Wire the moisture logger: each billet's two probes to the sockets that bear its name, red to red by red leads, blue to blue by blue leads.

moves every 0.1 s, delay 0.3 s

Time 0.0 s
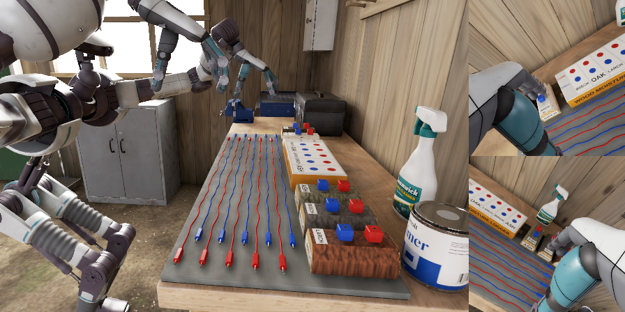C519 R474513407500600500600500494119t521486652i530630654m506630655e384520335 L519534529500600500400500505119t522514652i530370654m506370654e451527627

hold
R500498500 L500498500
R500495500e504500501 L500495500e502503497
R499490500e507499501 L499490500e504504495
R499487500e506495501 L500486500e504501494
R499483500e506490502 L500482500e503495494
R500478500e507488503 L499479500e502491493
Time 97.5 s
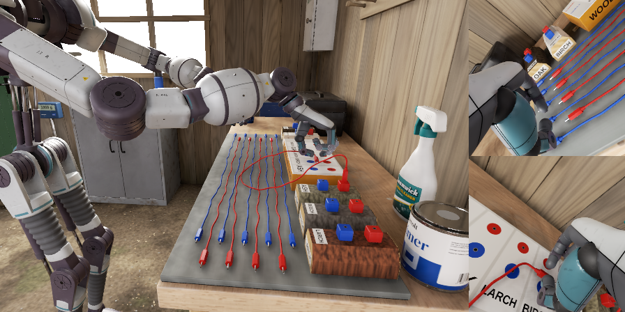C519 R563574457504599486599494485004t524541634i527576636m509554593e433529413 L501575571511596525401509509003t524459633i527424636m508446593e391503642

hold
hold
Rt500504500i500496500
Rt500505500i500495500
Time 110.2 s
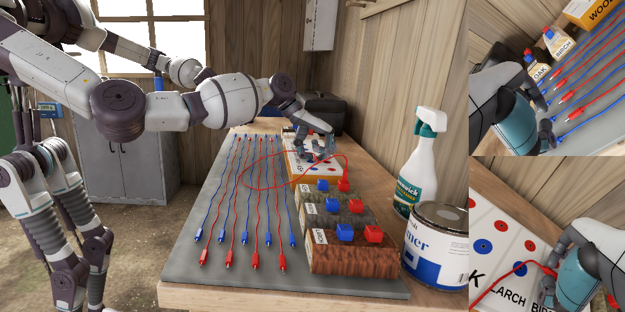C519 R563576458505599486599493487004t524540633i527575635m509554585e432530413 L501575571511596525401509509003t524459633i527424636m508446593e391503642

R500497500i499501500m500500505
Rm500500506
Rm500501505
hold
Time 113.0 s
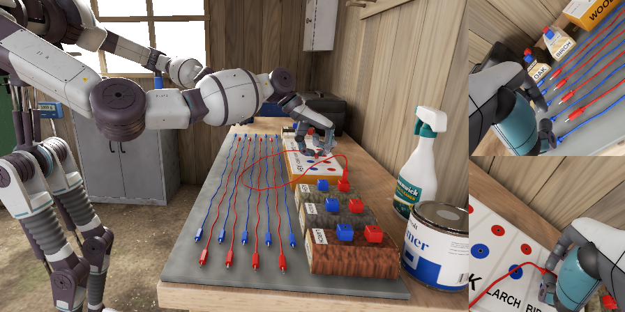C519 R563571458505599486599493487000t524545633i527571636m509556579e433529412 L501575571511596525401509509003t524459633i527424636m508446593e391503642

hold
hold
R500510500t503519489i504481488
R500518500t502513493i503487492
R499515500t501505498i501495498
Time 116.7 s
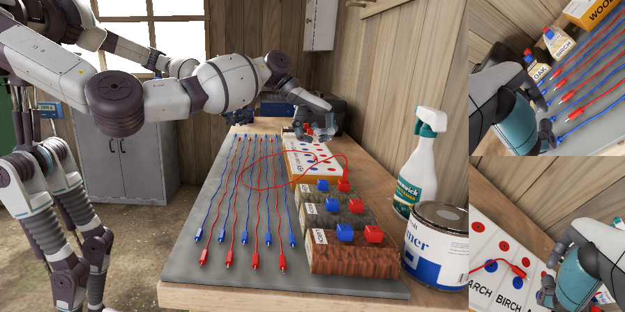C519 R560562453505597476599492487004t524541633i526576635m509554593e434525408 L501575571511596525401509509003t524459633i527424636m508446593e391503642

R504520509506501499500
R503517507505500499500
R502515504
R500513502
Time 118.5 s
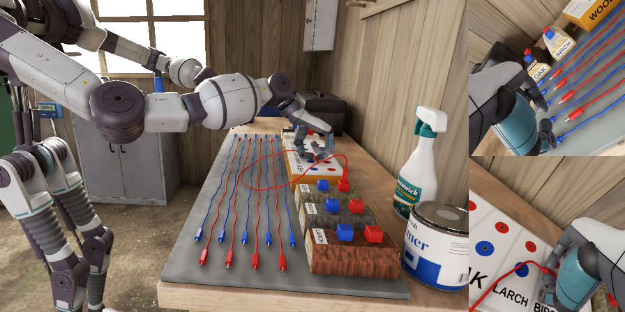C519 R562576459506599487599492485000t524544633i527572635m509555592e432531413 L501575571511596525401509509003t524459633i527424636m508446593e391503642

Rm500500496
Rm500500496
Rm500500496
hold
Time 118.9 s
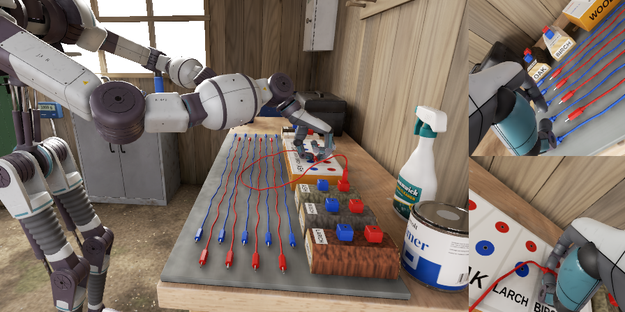C519 R562576459506599487599492485000t524545633i527572635m509555586e432531413 L501575571511596525401509509003t524459633i527424636m508446593e391503642

Rt500501499i500498499m500500499
Rt500500499i500499500m500500502
Rt500499500i500501500
hold
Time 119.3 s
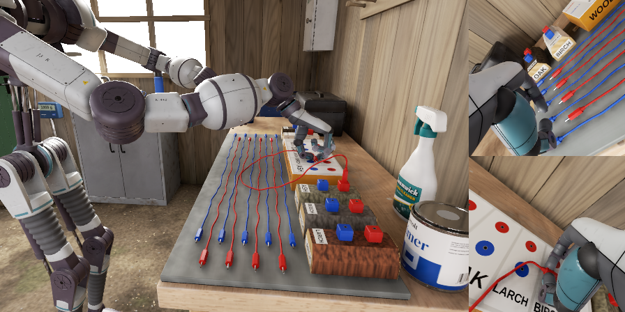C519 R562576459506599487599492485000t524545633i527572635m509555583e432531413 L501575571511596525401509509003t524459633i527424636m508446593e391503642

Rt500499500i500502500
Rt500498500i500502500
Rt500496500i499504500
Rt500497500i499502500
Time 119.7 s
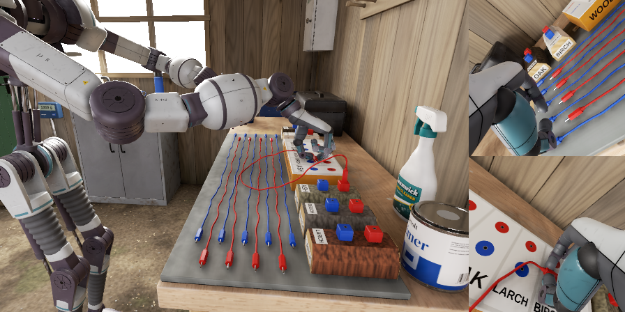C519 R562576459506599487599492485000t524544633i527573635m509555585e432531413 L501575571511596525401509509003t524459633i527424636m508446593e391503642

hold
hold
R500499500
R500497500
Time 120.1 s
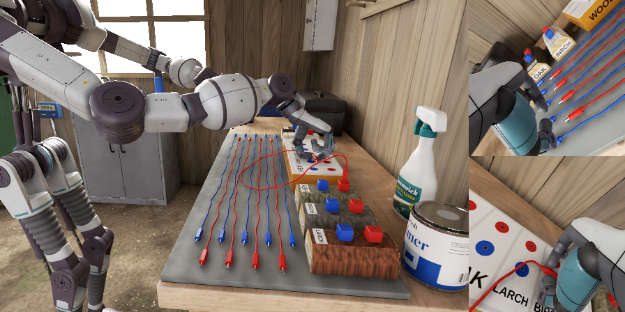C519 R562576459506599487599492485005t523540633i526576635m509555585e432531413 L501575571511596525401509509003t524459633i527424636m508446593e391503642

Rm500500503
R500498500m500500505
Rm500500506
Rt501500500m500500505
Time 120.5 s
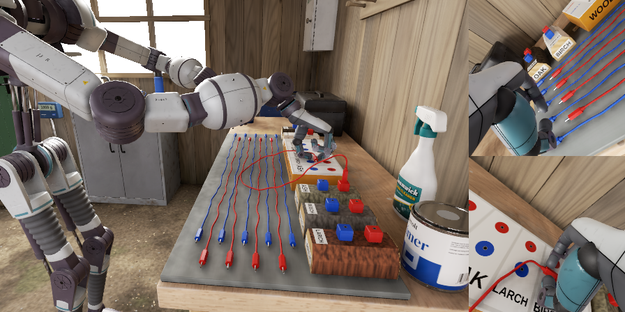C519 R562575459506599487599492485005t523540633i526576635m509555585e432531413 L501575571511596525401509509003t524459633i527424636m508446593e391503642

R501501500t501502500i500498500
Rt501505500i501495500
Rt500505500
Rt500504500i501495500
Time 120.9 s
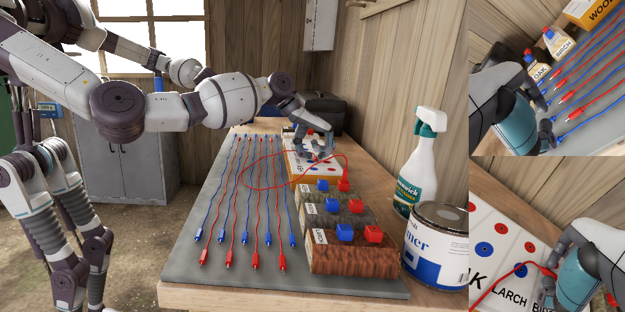C519 R562575459506599487599492485005t524540633i526576635m509554591e432530413 L501575571511596525401509509003t524459633i527424636m508446593e391503642

Rt500503500i501495500
Rt500499500i500499500
Rt500501498i500498498m500500499
Rt500502498i500497498m500499496
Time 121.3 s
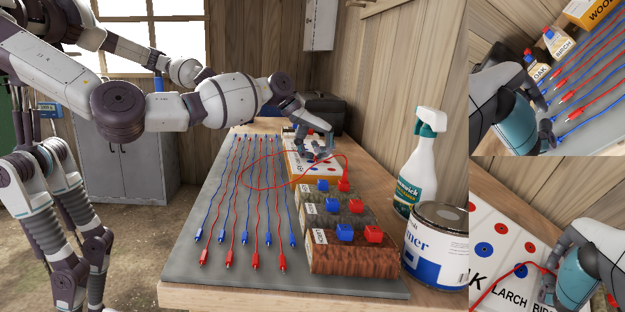C519 R562575459506599487599492485000t524544633i527571636m509555592e432530413 L501575571511596525401509509003t524459633i527424636m508446593e391503642

Rt500504498i500496498
Rm500500496
Rm500500496
Rm500500496
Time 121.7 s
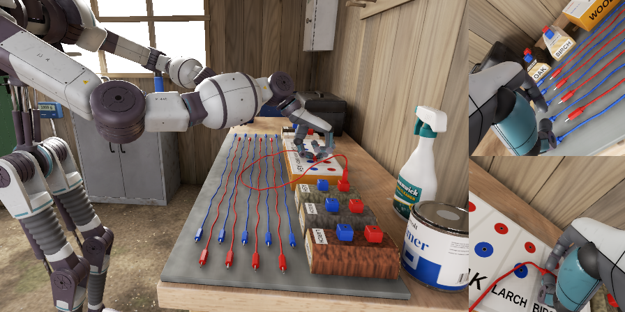C519 R562575459506599487599492485000t524543633i527571635m509554590e432530413 L501575571511596525401509509003t524459633i527424636m508446593e391503642

Rm500500496
Rt501506498i501494498m500500497
Rt502513494i502488493m500501498
Rt503521489i504481488
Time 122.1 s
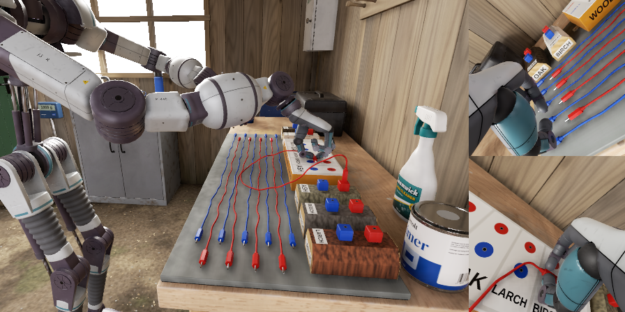C519 R562575459506599487599492485000t524544633i527570636m509554585e432530413 L501575571511596525401509509003t524459633i527424636m508446593e391503642

R500499500t504523487i505479486m500501498
R500498500t504524487i505478486m500501497
R500495500
R499493500t504524486m500500498e502495496
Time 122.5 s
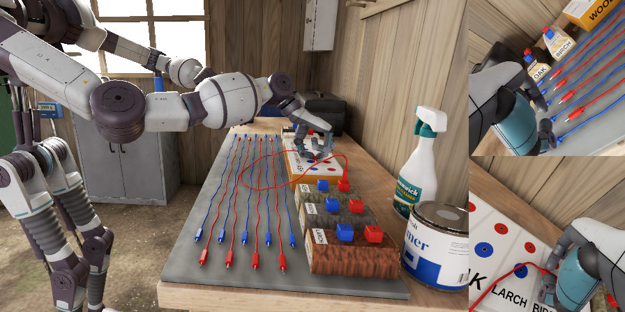C519 R562575459506599487599492485000t524544633i527570636m509555583e432530413 L501575571511596525401509509003t524459633i527424636m508446593e391503642

R500489500
R501488500
R500494500
hold
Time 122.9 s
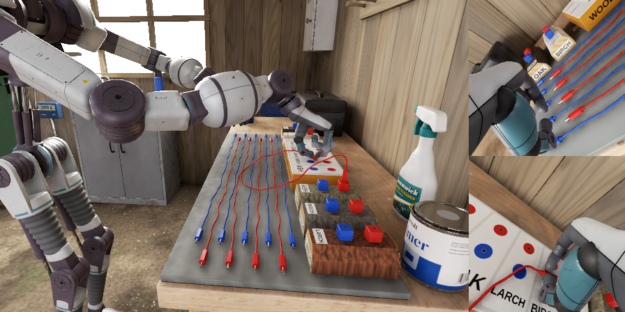C519 R562571459506599487599492485000t523544634i527570636m509555579e433529412 L502575571511596525401509509003t524459633i527424636m508446593e391503642

hold
hold
R500510500t504520489i504481488m500501499
R500519500t503514492i503487492
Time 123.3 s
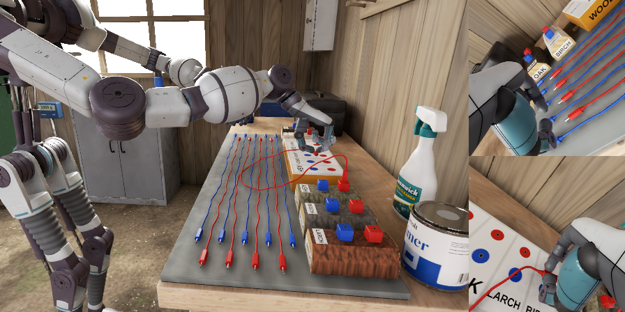C519 R562570459506599487599492485000t523544634i527570636m509555579e433528412 L501575571511596525401509509003t524459633i527424636m508446593e391503642

R499516500t501505498i501495498m500500499
Rt499500500i499500500m500499501
Rt500499501i499501500
Rt500498501i499501500
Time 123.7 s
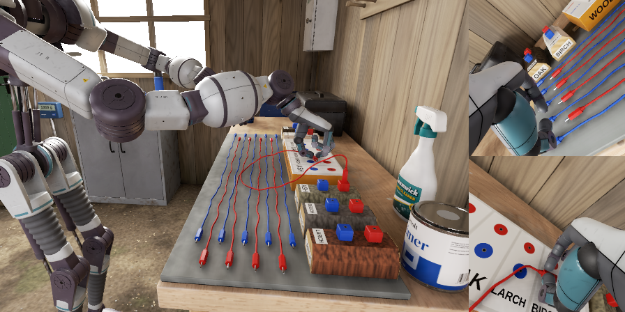C519 R562575459506599487599492485000t523545633i528570636m509556578e432530413 L501575571511596525401509509003t524459633i527424636m508446593e391503642

Ri500502500
Rt500496500i499503500
Rt500494500i499504500
Rt500496499i499504499m500500502
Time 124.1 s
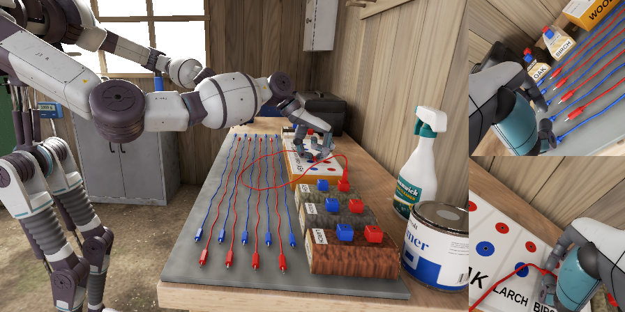C519 R562575459506599487599493485000t523543634i527571636m509555579e432530413 L501575571511596525401509509003t524459633i527424636m508446593e391503642

Rt501500499i500502499m500499507
Rm500500507
Rt501502500m499500508
Rm499500507
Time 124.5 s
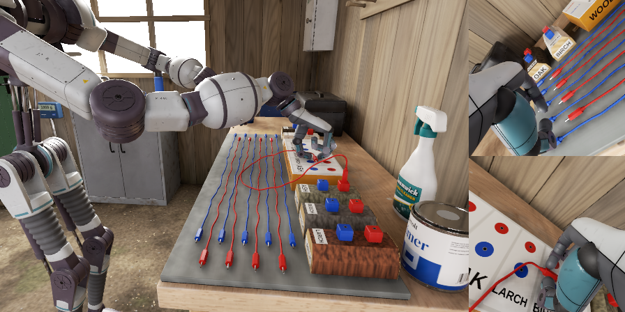C519 R562575459506599487599492485005t523539633i526576636m509554584e432530413 L501575571511596525401509509003t524459633i527424636m508446593e391503642

Rt500501500
Rm500500503
R500499500m500500502
R500495499499500500500
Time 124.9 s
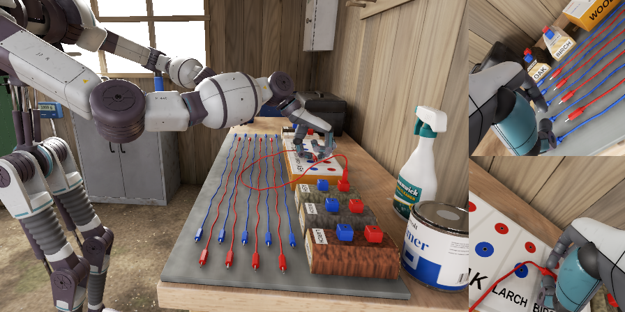C519 R562575459506599487599492485004t524541633i527576636m508554592e432530413 L501575571511596525401509509003t524459633i527424636m508446593e391503642

R499488498498500500500
R497477495496500500500
R495469490495501501500
R493467487493501501500
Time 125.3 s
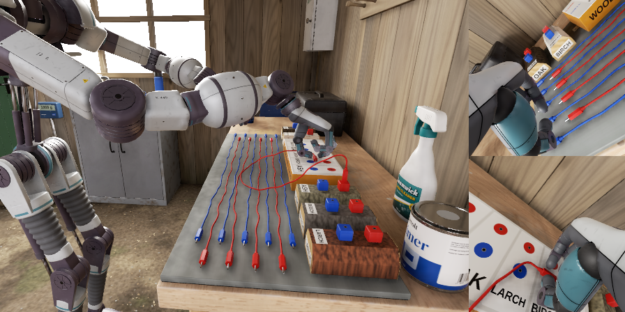C519 R562572459506599486599492485004t524541633i527576636m508554593e432529412 L502575571511596525401509509003t524459633i527424636m508446593e391503642

R492472486492501501500
R494485490494500501500
R498497494496500501500
hold
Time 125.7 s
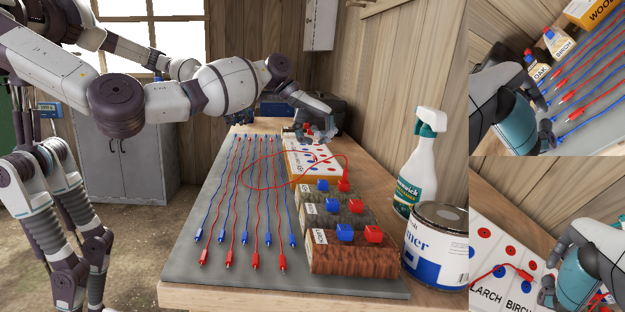C519 R559558453505597475598491485004t524541633i527576636m508554593e434525408 L501575571511596525401509509003t524459633i527424636m508446593e391503642

R500501500
hold
hold
hold
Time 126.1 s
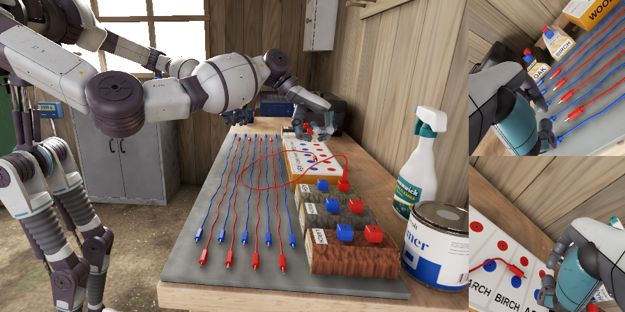C519 R559558452505596473599491486004t524541633i527576636m508554593e434525407 L502575571511596525401509509003t524459633i527424636m508446593e391503642

R500500500
R501502501e501498498
R501504503501500500500
R502508505502500500500
R505512509504500499500
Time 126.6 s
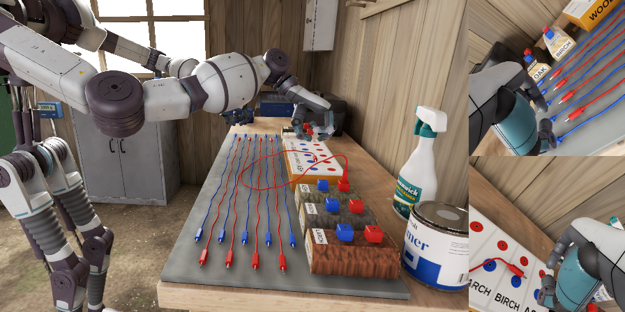C519 R559559452505596473599491486004t524541633i527576636m508554593e434524407 L501575571511596525401509509003t524459633i527424636m508446593e391503642

R506518511505499499500
R505522512506499500500
R504522510506499500500
R503519507505499500500
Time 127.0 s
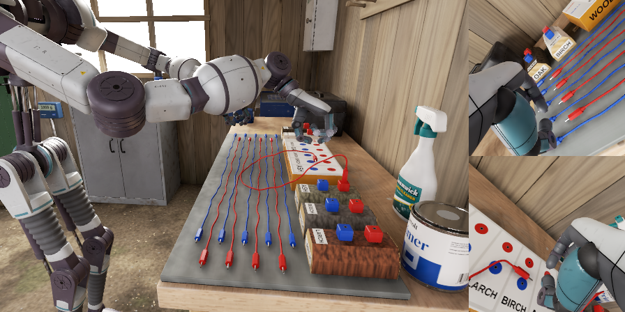C519 R560564455505597478599491486004t524541633i527576636m508554593e434526410 L501575571511596525401509509003t524459633i527424636m508446593e391503642

R502517504503499500500
R501514503502500499500
R501511502
R500507501
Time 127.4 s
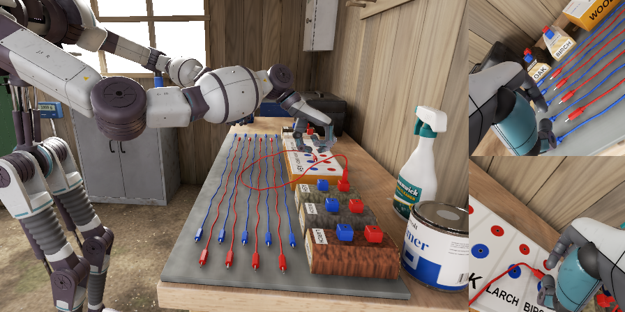C519 R562573459505599485599493486004t524541633i527576636m508554593e433529413 L502575571511596525401509509003t524459633i527424636m508446593e391503642

R500503501
hold
hold
hold
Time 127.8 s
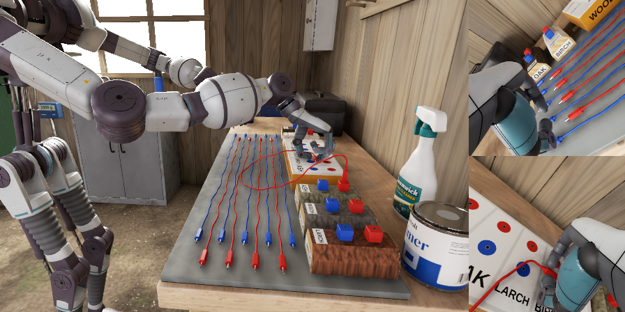C519 R562576460505599485599492486003t524541633i527576635m508554593e432530413 L502575571511596525401509509003t524459633i527424636m508446593e391503642

Ri500499500
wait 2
Rt500503500i500497500
Rt500504500i500495500
Rt500504500
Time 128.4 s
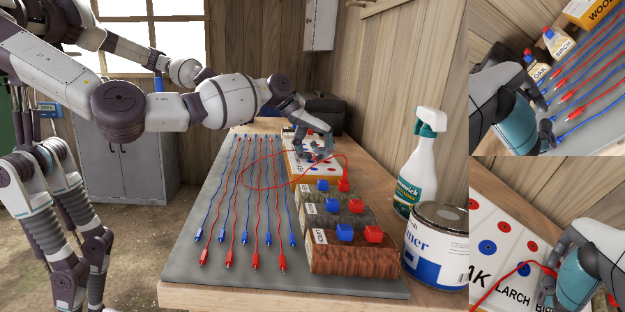C519 R562576460506599486599492486003t524541633i527575635m508554593e432531413 L501575571511596525401509509003t524459633i527424636m508446593e391503642

Rt500498500i500498500
Rt500500499m500500499
Rt501502499i501498499m500500496
Rt501503499
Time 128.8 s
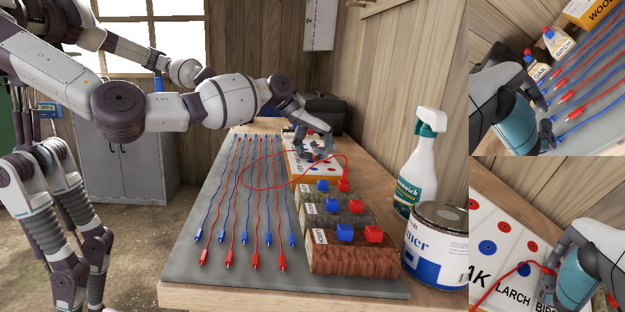C519 R562576460506599486599492486000t524544633i527572635m508554593e432530413 L501575571511596525401509509003t524459633i527424636m508446593e391503642

Rt501503499i501497499m500500496
Rm500500496
Rm500500496
Rt500503499i500498499m500500496
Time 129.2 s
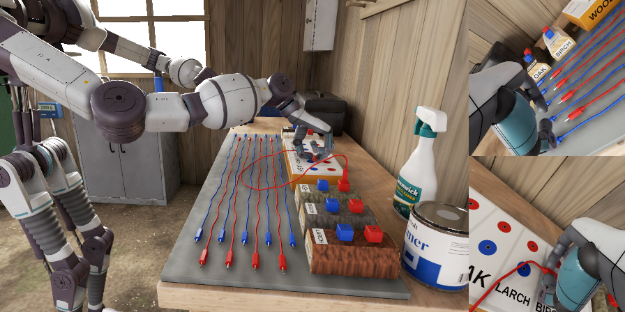C519 R562576460506599486599492486000t524544633i528572635m508554589e432531413 L501575571511596525401509509003t524459633i527424636m508446593e391503642

Rt501508497i501493497m500500497
Rt502515493i502486493m500501497
Rt503521488i504480488m500501497
R500499500m500501497
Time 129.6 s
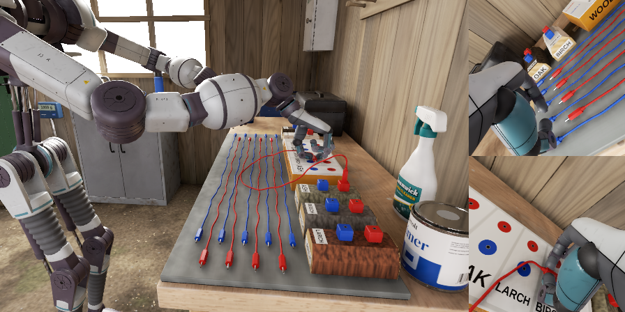C519 R562576460506599486599492486000t524545633i528571634m508554584e432531413 L501575571511596525401509509003t524459633i527424636m508446593e391503642

R500497500t503521489i504480488m500501497
R501493500t504519491i504481489
R501490500t503515493i503484491m500501497
R500488500t503510495i502487493m500501497
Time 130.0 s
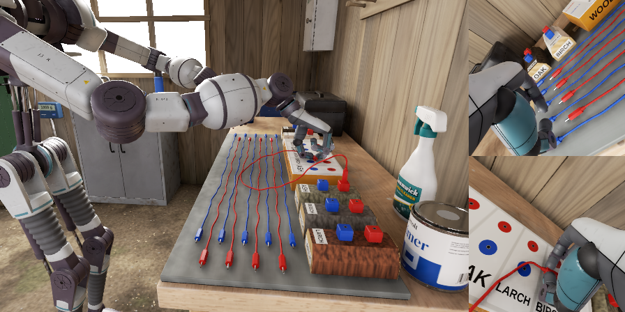C519 R562576460505599486599493486000t523546632i527571635m508556581e432531413 L501575571511596525401509509003t524459633i527424636m508446593e391503642

R499488500t502508497i501490495
R500489500
R500493500m500499501e502494497
hold
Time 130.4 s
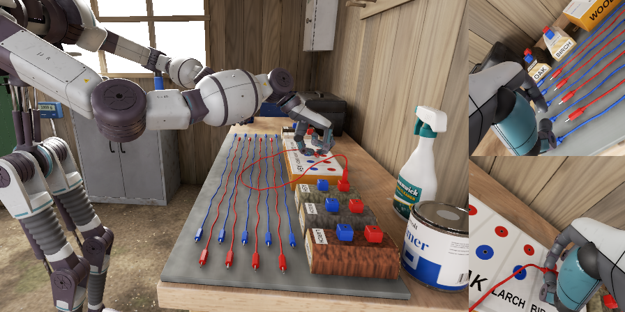C519 R562571460506599486599492486000t523546632i529571635m508557577e433529413 L501575571511596525401509509003t524459633i527424636m508446593e391503642

hold
hold
hold
R499492498501501499500
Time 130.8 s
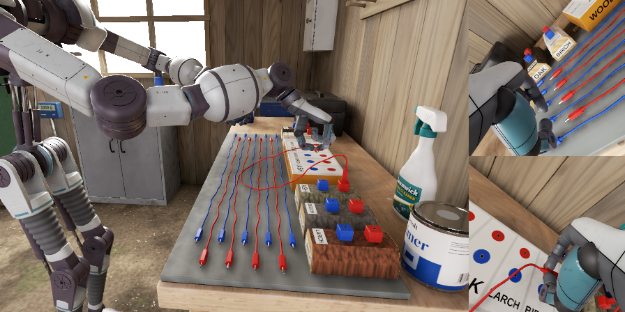C519 R562569460506599485599492486000t523546633i527571636m508556578e433527412 L501575571511596525401509509003t524459633i527424636m508446593e391503642

R498485495503502498500
R496484492507505495500
R495487490510509491500
R494491488512510490500t503510495i502489494
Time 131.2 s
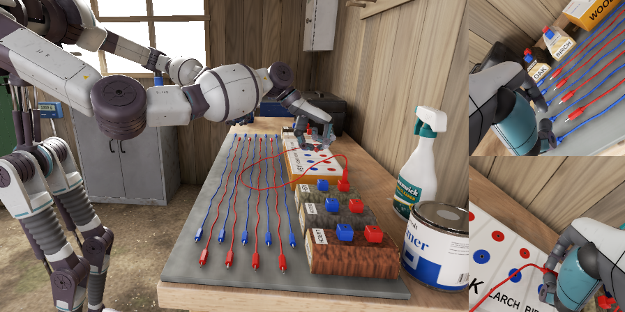C519 R562565459507599487598491484000t523546633i527571636m508556578e433528410 L502575571511596525401509509003t524459633i527424636m508446593e391503642

R494491487512510490500t503512493i502487492
R493493486512510490500t504515492i503485491
R493495486512510489500t504517491i504483489
R493496486512510489500t504519490i504481488
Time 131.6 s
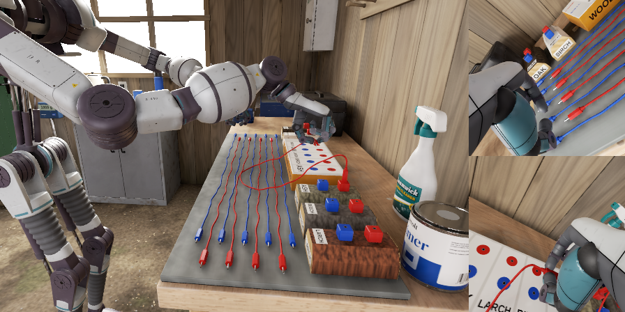C519 R560560455520598502593482469000t523546633i527571635m508556578e426535403 L501575571511596525401509509003t524459633i527424636m508446593e391503642

R493496486512510490500t504520489i503480486
R493497486512510490500
R493499486511510490500e479520493
R493500485511511490500e479520494
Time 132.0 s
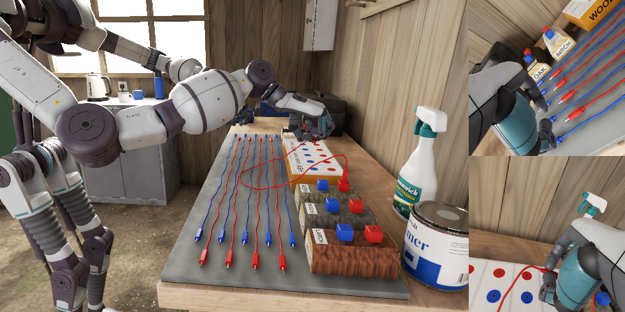C519 R558557449536592516584476451000t524546632i527570636m508556578e417544397 L501575571511596525401509509003t524459633i527424636m508446593e391503642

R493499485512511489500e479520498
R493500487512510489500
R493501487512510489500
R493503487512510490500
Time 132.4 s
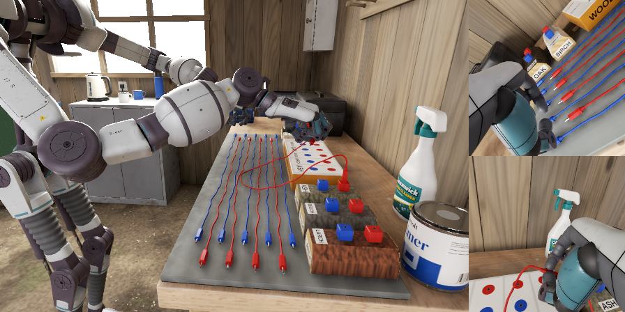C519 R555556444550583524573474436000t525547632i527571636m508556578e409553395 L501575571511596525401509509003t524459633i527424636m508446593e391503642

R494503487511510490500
R494503488511511489500
R494505489512511489500
R494506490512510489500
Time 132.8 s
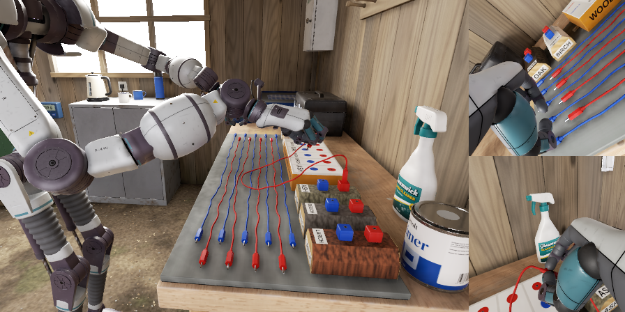C519 R553556437568567529557478421000t525547632i527571636m508556578e399561398 L501575571511596525401509509003t524459633i527424636m508446593e391503642

R495505490511510490500e484515517
R495507491511511490500e487512515
R496508492512511489500e490507506
R497510495511510490500e494504500
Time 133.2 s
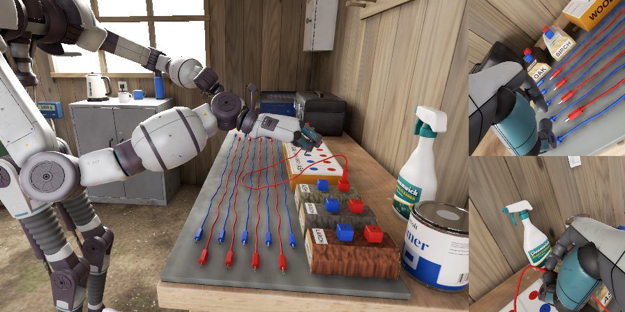C519 R551557433580553529543485411000t525547632i527571636m508556578e392569405 L501575571511596525401509509003t524459633i527424636m508446593e391503642

R499509496509508491500t503518490i504480486e497502500
R499508498507506494500t502514493i503484489m500500499e498503505
R500504499505504496500t501510496i502487492m500501498e498503507
R500502501t501507497i501490493m500501499
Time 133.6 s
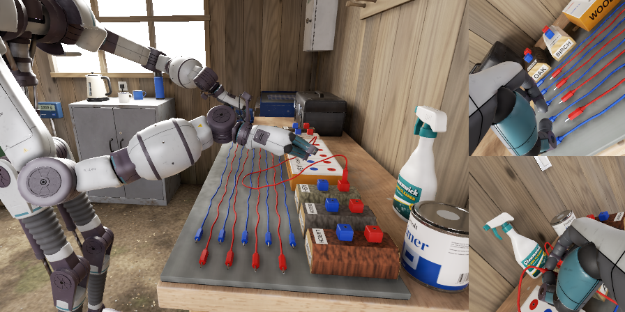C519 R550559429590536524528495404000t525547632i527571636m508556578e388571406 L501575571511596525401509509003t524459633i527424636m508446593e391503642

hold
Rm500499501
hold
hold
